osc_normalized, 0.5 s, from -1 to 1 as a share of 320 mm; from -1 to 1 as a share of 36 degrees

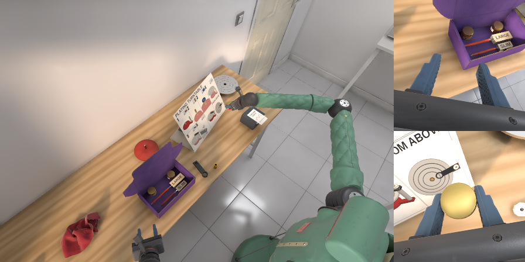R 878 -440 99, 63 -5 -77, -7 -100 1, 42. L 638 443 237, 68 -40 -62, -50 -86 0, 51. Base. Camera 385 471 1249, 36 -43 -82, -73 -68 4

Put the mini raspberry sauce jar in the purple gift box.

[-0.089, 0.409, 0.052, 0.010, -0.005, 0.013, 0.42, 0.000, 0.001, 0.000, 0.000, 0.000, 0.000, 0.07, 0.000, 0.000, 0.000]
